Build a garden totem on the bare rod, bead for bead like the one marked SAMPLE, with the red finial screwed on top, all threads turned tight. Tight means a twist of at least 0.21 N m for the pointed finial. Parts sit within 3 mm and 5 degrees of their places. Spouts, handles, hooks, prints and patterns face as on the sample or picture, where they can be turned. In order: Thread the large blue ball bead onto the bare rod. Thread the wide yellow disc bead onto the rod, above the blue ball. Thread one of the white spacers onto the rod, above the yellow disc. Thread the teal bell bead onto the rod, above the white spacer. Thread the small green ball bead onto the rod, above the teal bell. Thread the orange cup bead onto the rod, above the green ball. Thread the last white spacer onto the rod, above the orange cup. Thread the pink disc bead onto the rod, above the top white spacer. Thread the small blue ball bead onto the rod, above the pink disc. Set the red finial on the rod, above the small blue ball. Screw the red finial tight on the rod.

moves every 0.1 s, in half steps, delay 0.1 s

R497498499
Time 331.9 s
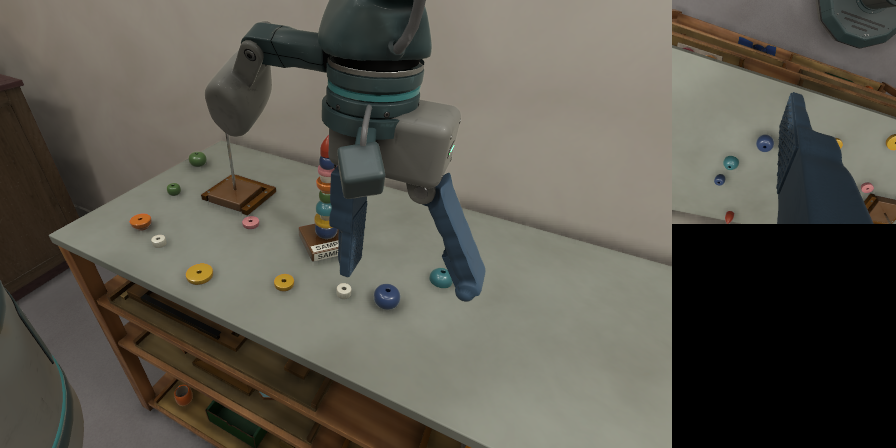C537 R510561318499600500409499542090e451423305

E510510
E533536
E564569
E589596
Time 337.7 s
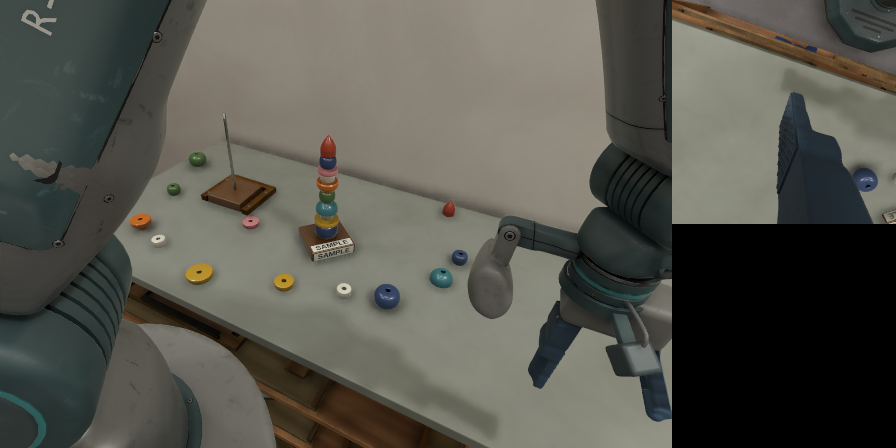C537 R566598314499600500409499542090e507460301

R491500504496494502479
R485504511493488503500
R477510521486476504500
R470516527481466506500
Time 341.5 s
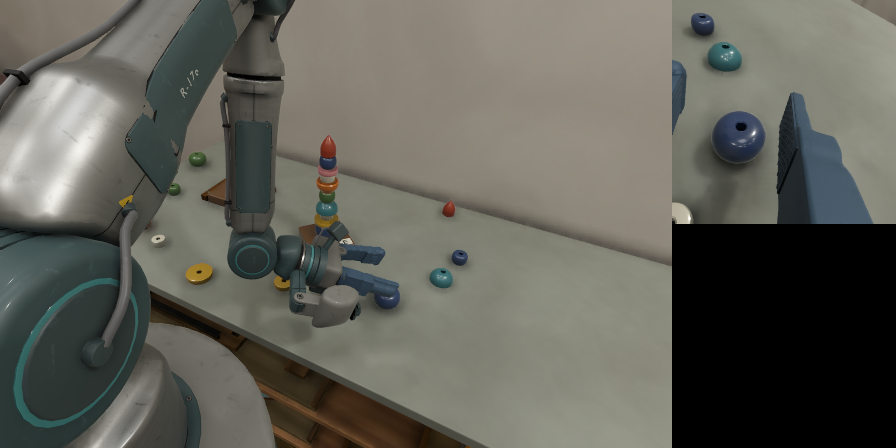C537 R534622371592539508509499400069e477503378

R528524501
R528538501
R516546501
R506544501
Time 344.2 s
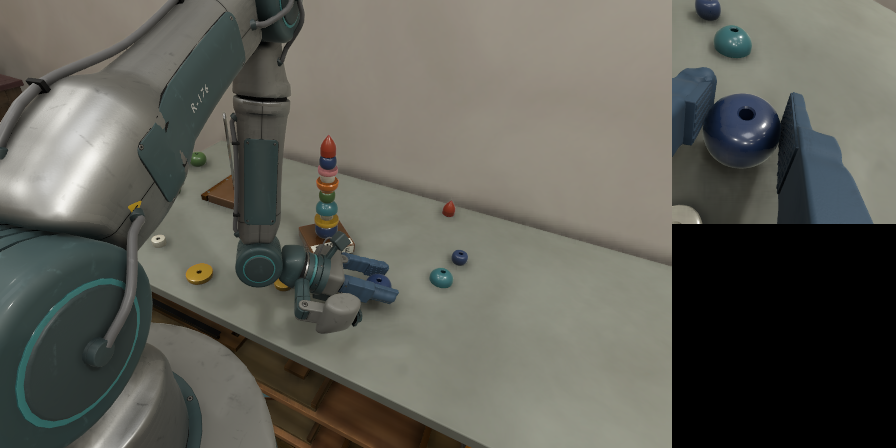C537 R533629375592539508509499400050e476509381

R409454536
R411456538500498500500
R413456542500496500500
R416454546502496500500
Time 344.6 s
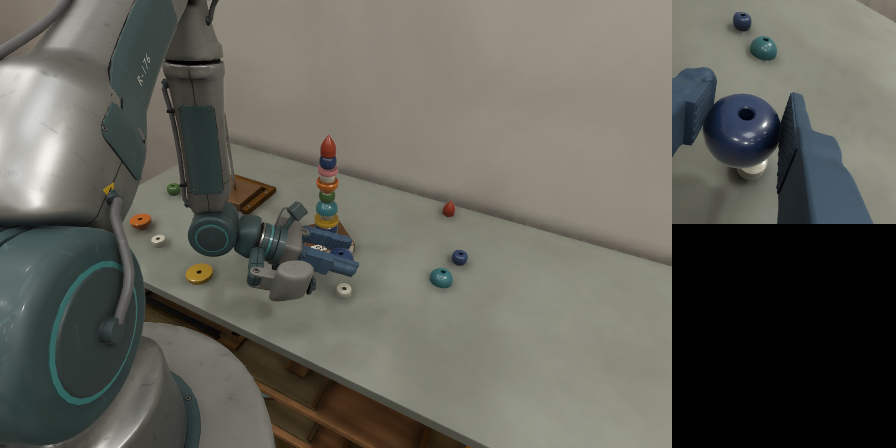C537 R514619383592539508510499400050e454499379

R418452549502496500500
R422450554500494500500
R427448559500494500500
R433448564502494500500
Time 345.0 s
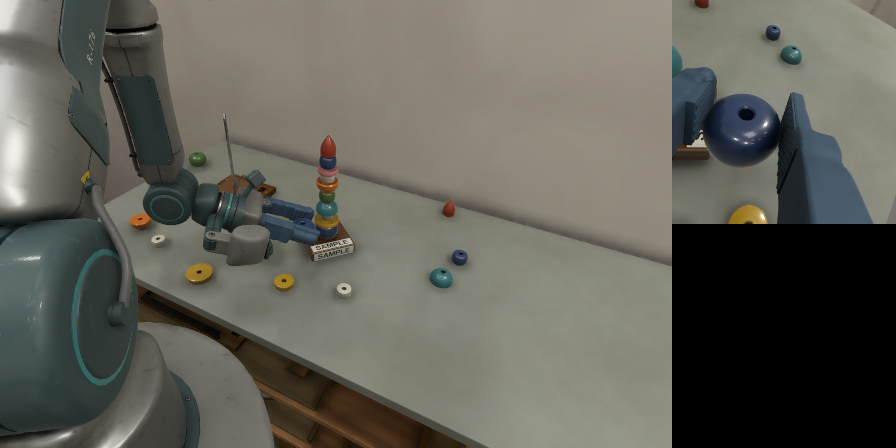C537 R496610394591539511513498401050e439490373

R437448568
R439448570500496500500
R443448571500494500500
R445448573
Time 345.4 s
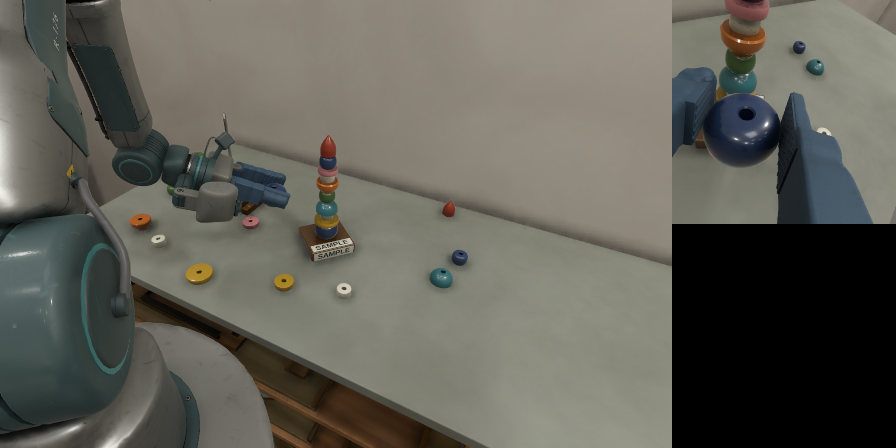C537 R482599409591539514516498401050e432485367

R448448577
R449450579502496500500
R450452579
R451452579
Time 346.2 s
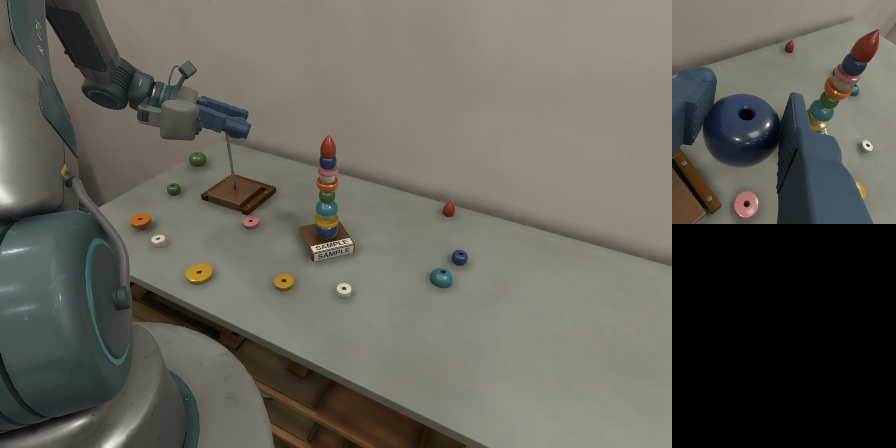C537 R459580443590540516518498402050e425489367

R460468577
R464478568
R476492546
R487500524
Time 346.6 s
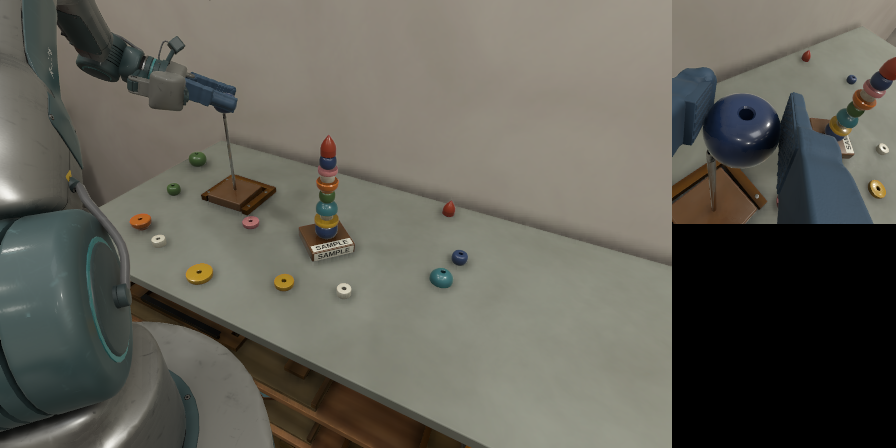C537 R450574460591539515517498402050e421500373

R496502507
hold
hold
hold
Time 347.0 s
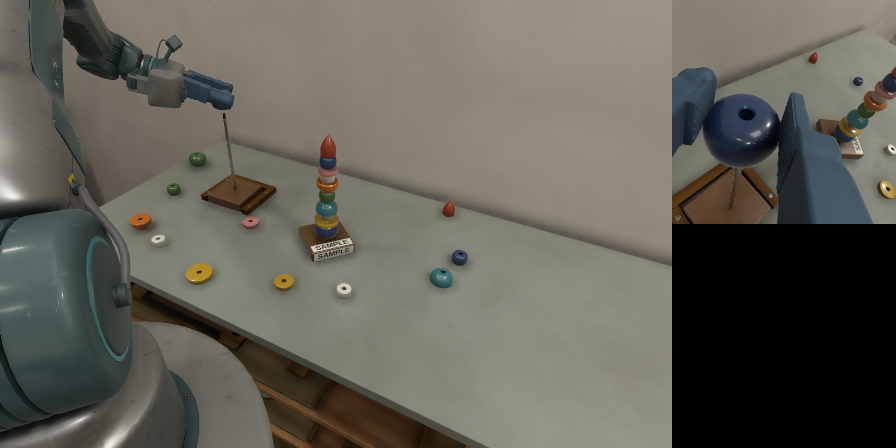C537 R448574464591539516518499402050e420504375

R501502494
R500510492
R499514494
R501518496
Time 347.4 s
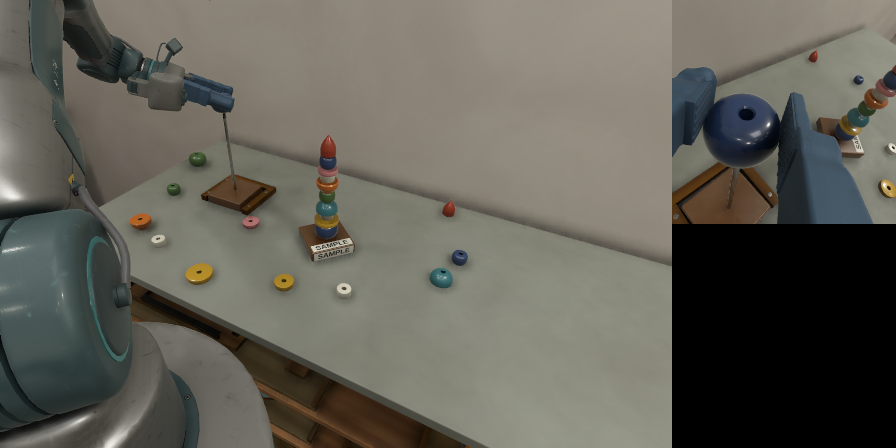C537 R448576463591539516518499402050e420504375

R501532496
R501548496
R500564498
R500578498
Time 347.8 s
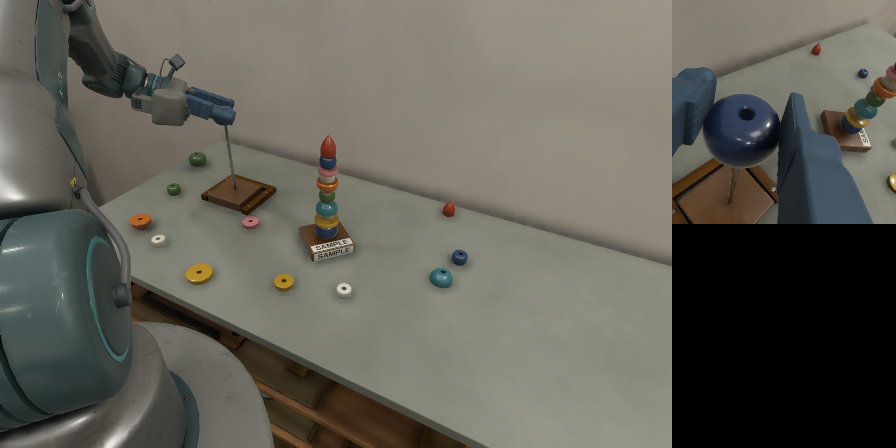C537 R448585463591539516518499402050e419509377

R501584496
R501584496
R501582496502500502500
R501582496
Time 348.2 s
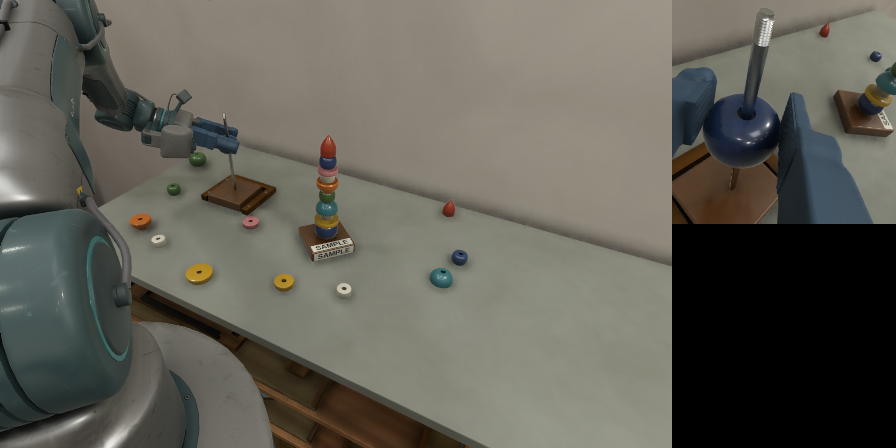C537 R448604463591539516518499402050e418521380

R501582496
R501580496
R503570496
R503554496
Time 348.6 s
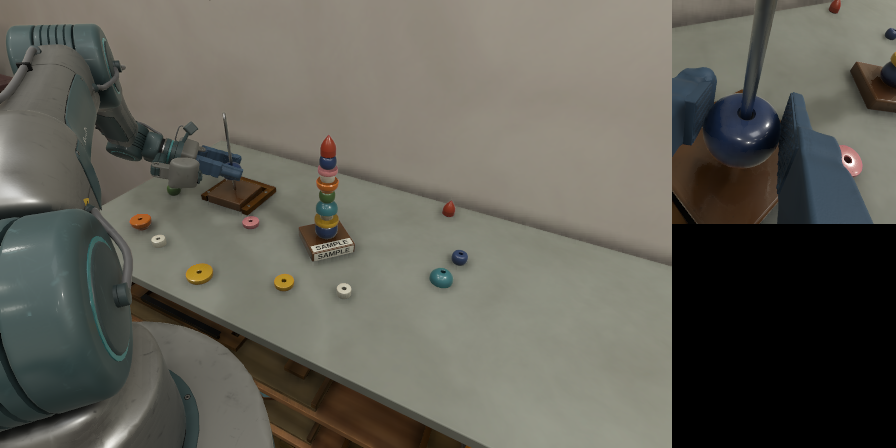C537 R448622463591539516518499402050e417535383

R501534496
R500518498500500500517
R500506498
hold
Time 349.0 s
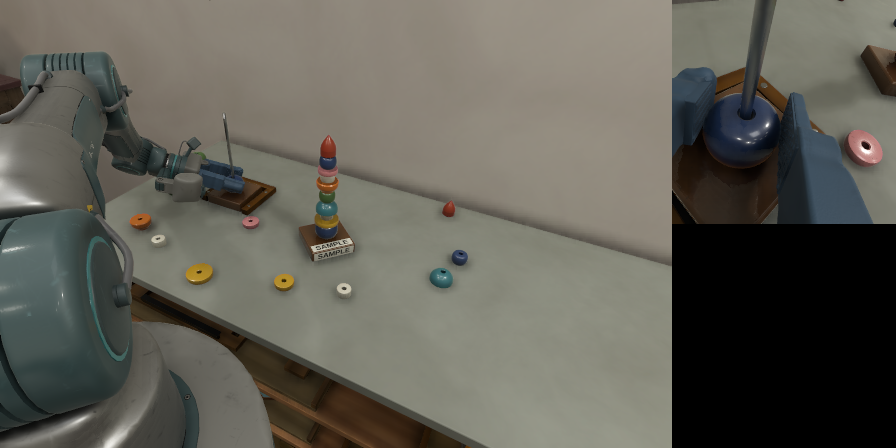C537 R448629463591539516517499402051e417544383

hold
R501498496
hold
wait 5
R501494496
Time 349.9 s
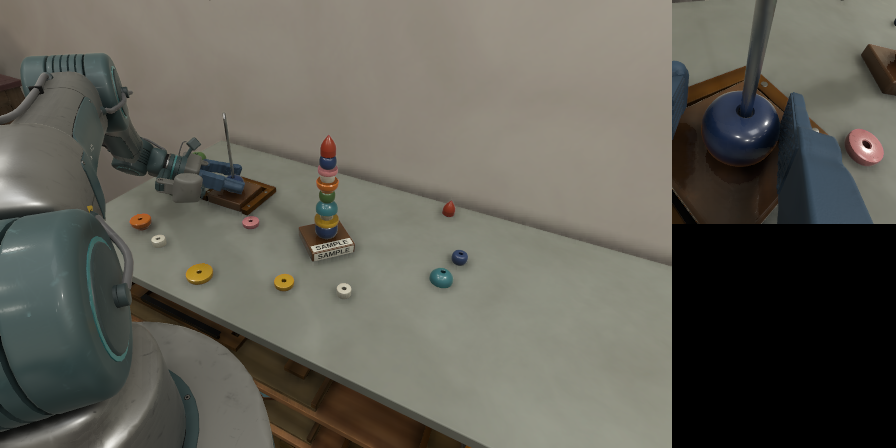C537 R448630463591539516518499402067e416544383

hold
hold
hold
R494492491
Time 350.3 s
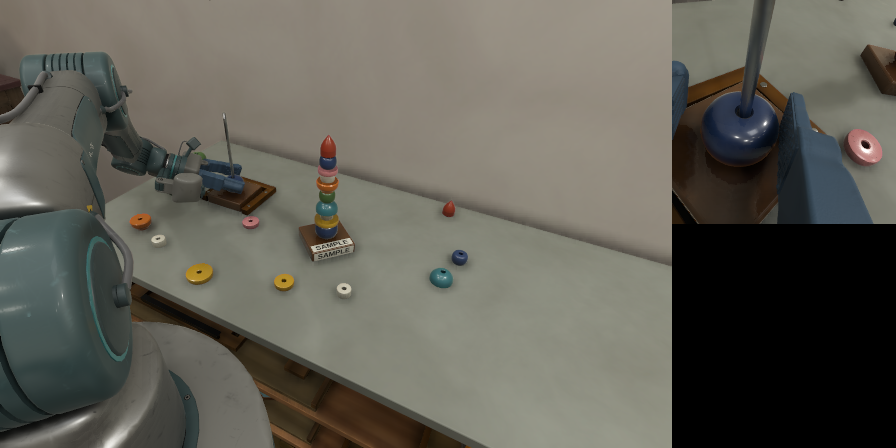C537 R448629463591539516518499402067e416544383

R483486482
R464478464500498500500
R451476446500496500500
R452478423
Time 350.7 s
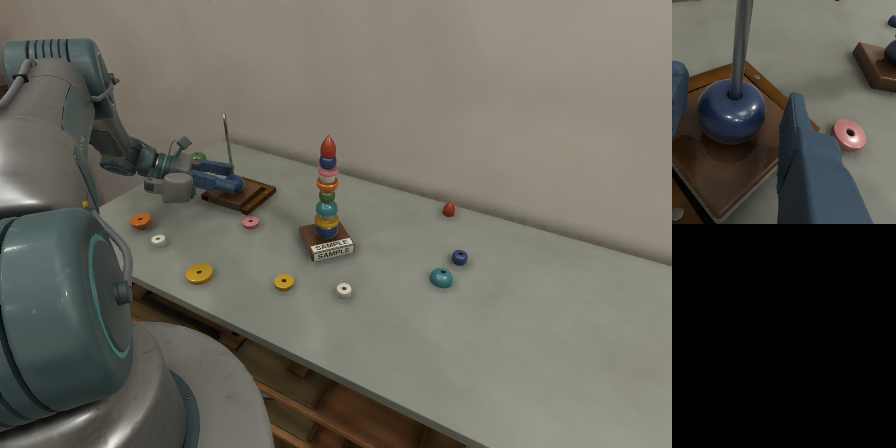C537 R443627458591539517519499402067e414540382

R465486405500498500505
R484492394500502500500
R497496391
R509498389500506502500
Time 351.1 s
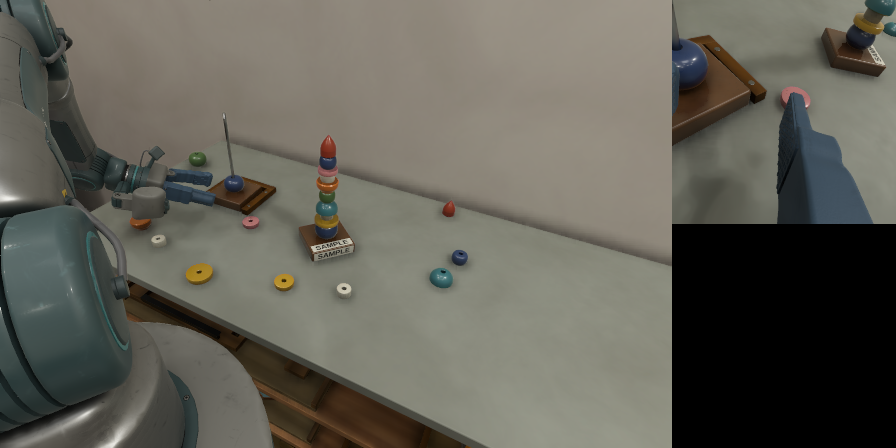C537 R436624438590539519520500402072e406525376

R512498388
R513498386498506500500
R513498389498506500500
R510500390500506500500
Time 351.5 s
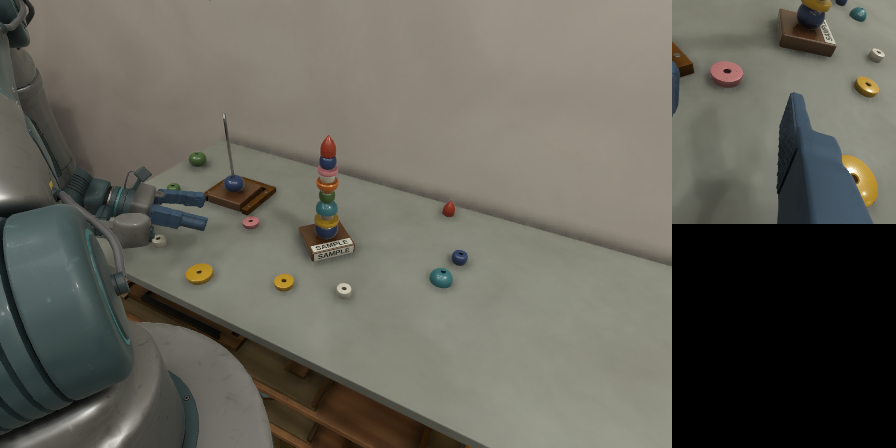C537 R438624415591539517518500402072e402514370

R508502390
R502504397
R499508413
R499512439498500500500
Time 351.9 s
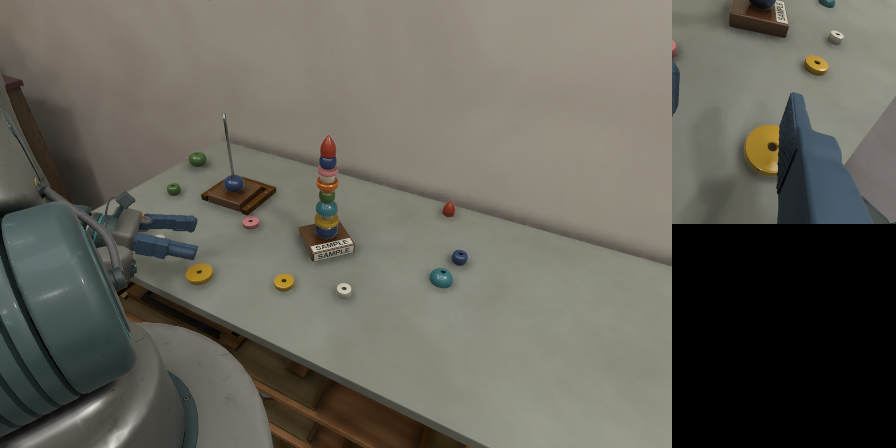C537 R439625393591539516517500401072e396508363

R501514466
R500508486
R501502496
hold
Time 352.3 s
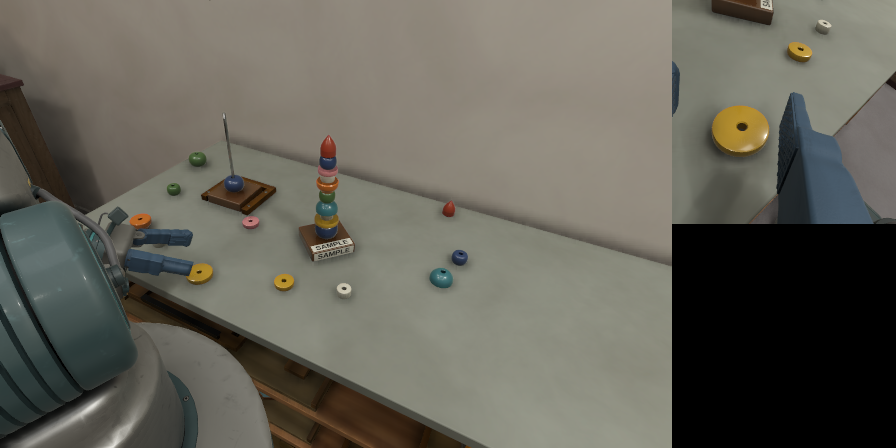C537 R439628387591539516518499402072e393509361

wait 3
R500498498
hold
hold
R509500498
R518504499
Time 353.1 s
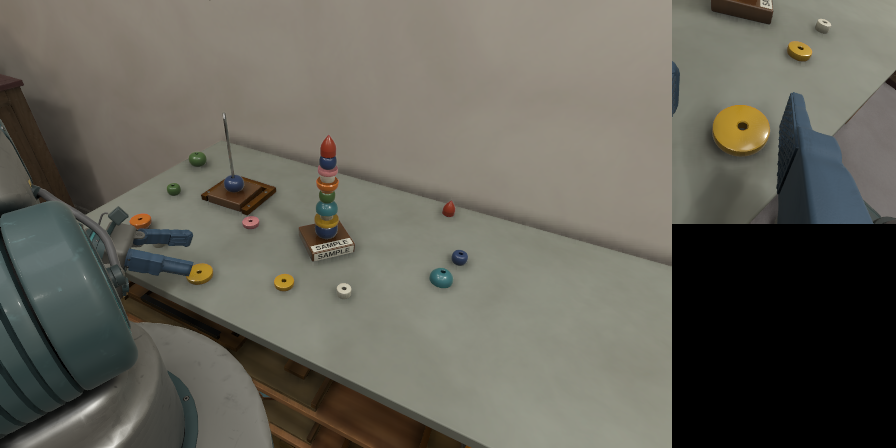C537 R439628387591539516517499402072e393510361

R526514501500502500500
R528524501
R520532502
R508534501
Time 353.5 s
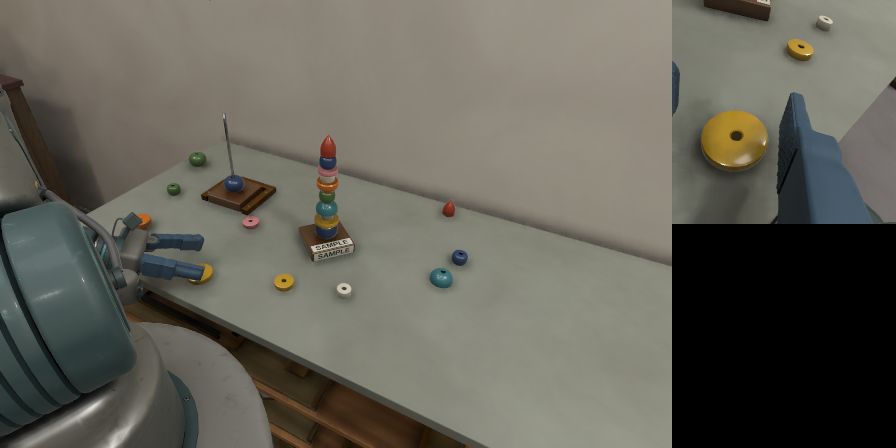C537 R444632387591539515516499401072e395512364

R500526500
R500514500
hold
R500500498
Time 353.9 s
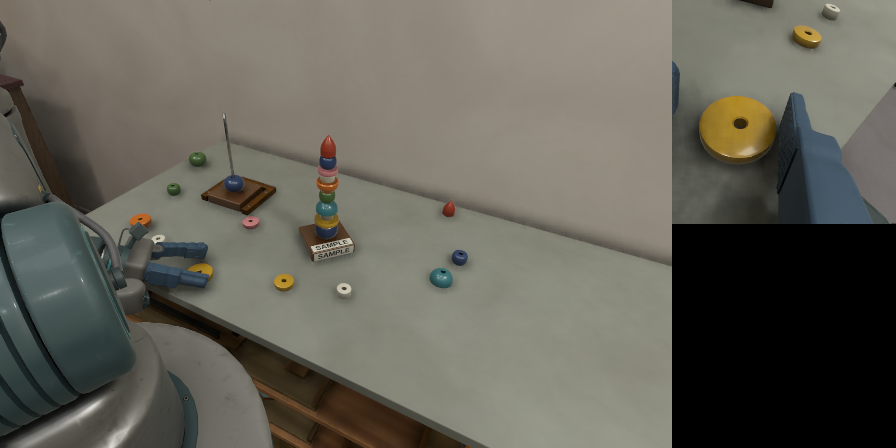C537 R444637388591539515516499401072e394518366

R500498498502500500460
R500498498502500500460
R500496498500500500460
R500496498500500500460
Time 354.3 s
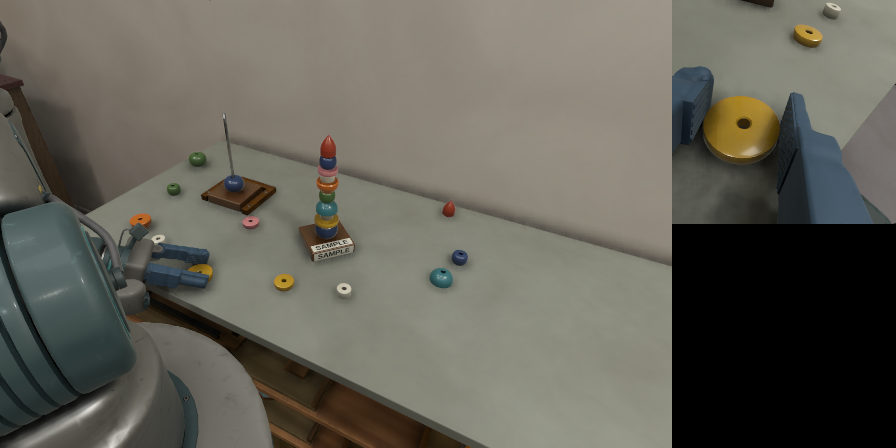C537 R444637388591539515516500401052e394518366

R500498498500500500490
R500498498500500500490
R500498498500500500490
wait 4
R502486500
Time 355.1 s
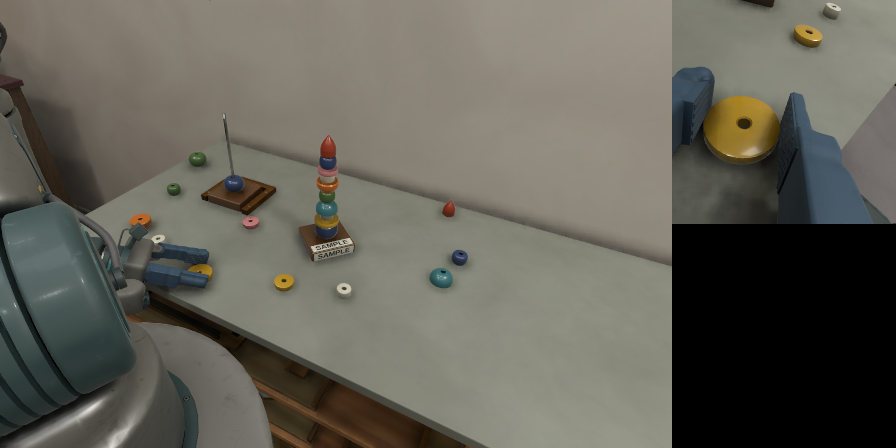C537 R444637388591539515516499401052e394519366

R501472506
R500454522
R499440540
R497428558
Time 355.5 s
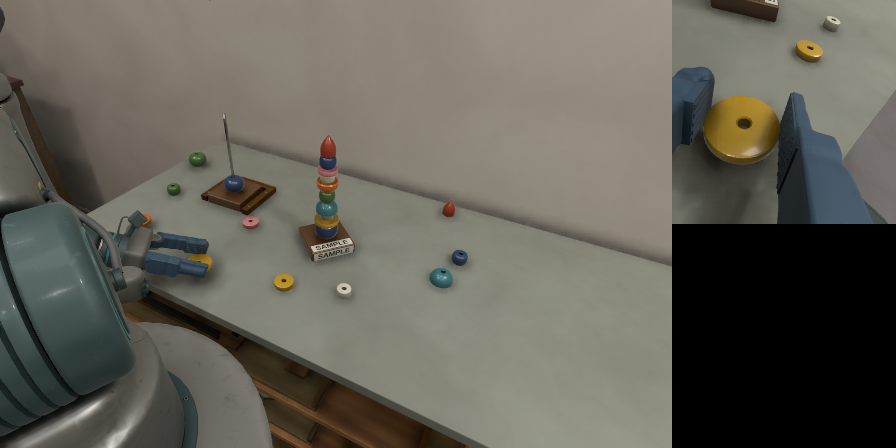C537 R444631392591539515517499401052e396514366

R498424569
R494424574
R492424576
R492424574
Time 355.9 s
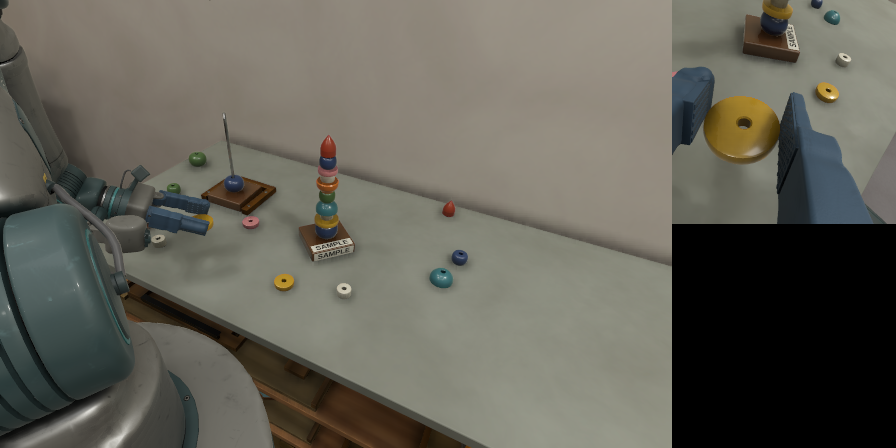C537 R443615407591539514516499401052e403503366

R492426574
R492426574
R494424574
R496424575
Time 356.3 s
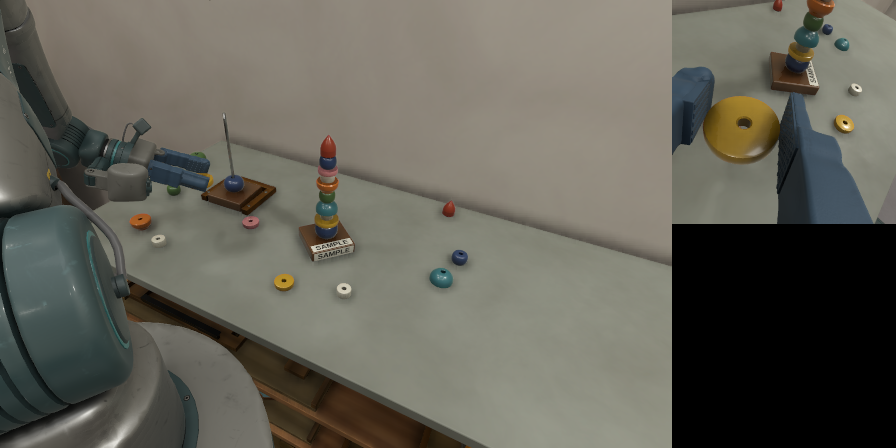C537 R441600424591539514516499401052e409498366

R498424575
R502426576
R508430577
R515436580
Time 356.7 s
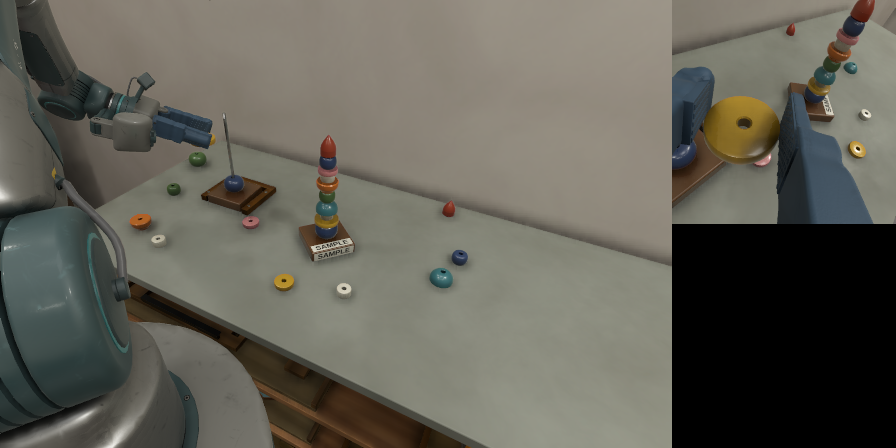C537 R441584441591539514516499401052e414496367

R521444581
R524458576
R524474566
R519494542
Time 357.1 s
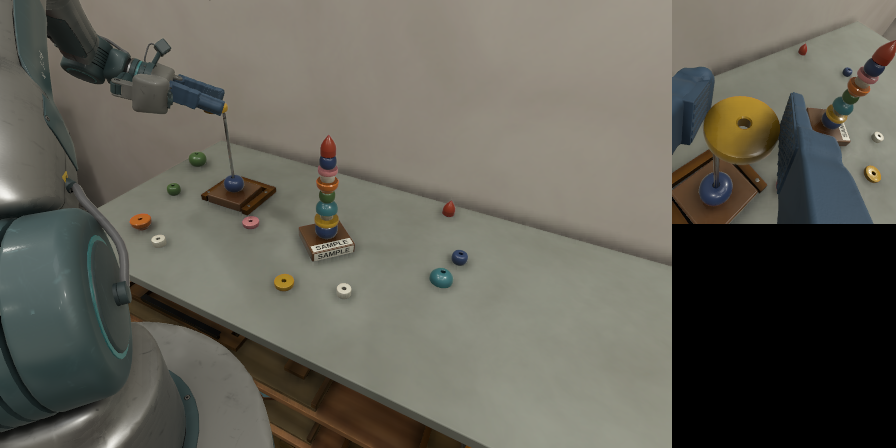C537 R445575456591539514515499401052e418500372

R510508520
R503506507
hold
R501498496
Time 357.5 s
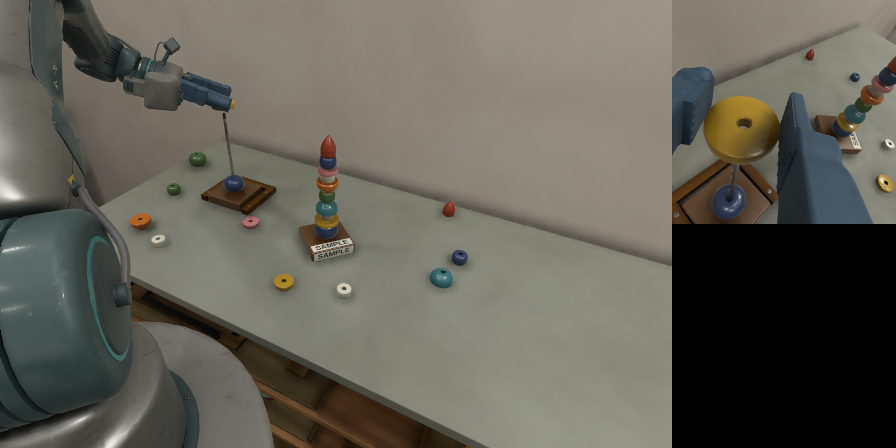C537 R447576463591539514516499401052e419505375

hold
R501500496
R501504496
R501510496
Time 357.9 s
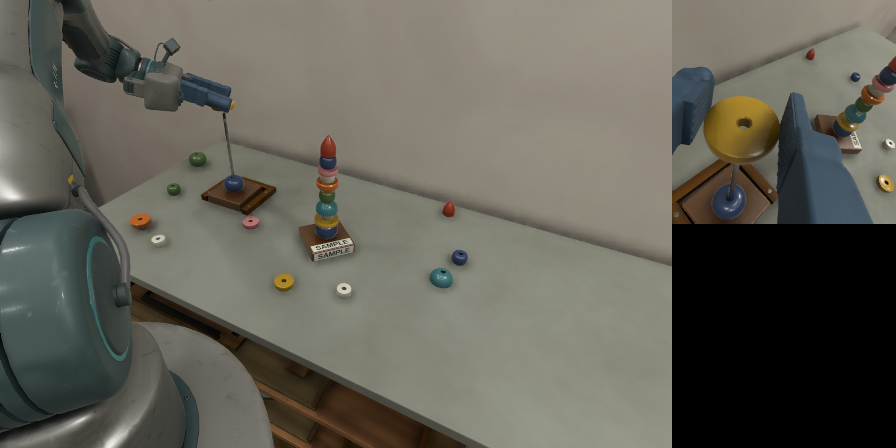C537 R447576463591539515516499401052e419505375

R500514498
R500516498
R501518496
R501526496
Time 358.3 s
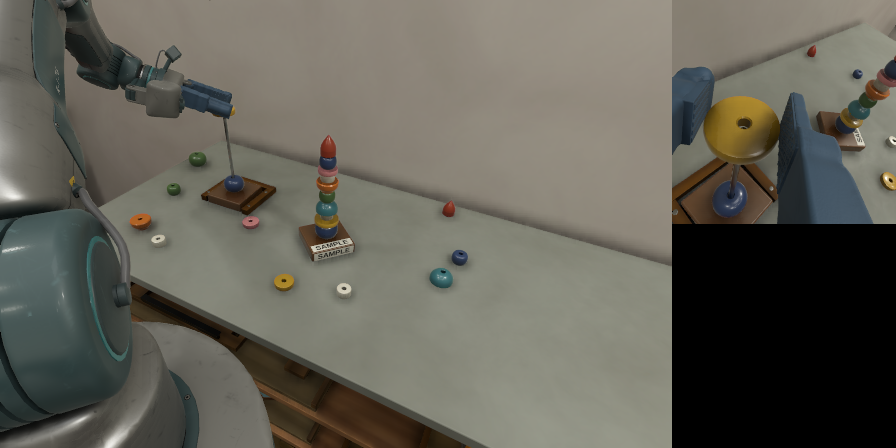C537 R447580463591539514516499401052e419507376

R501544496
R501562496
R501572496
R500574498
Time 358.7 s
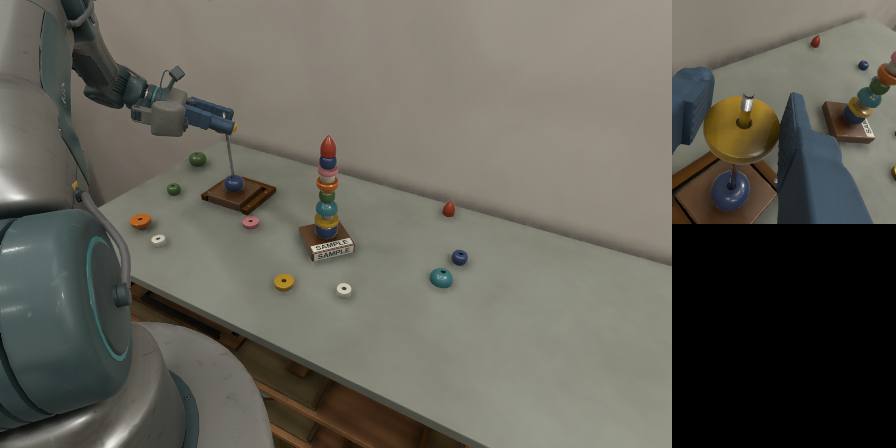C537 R447591463591539514516499401052e418513378

R501576496
R503576496
R503574496
R501572496
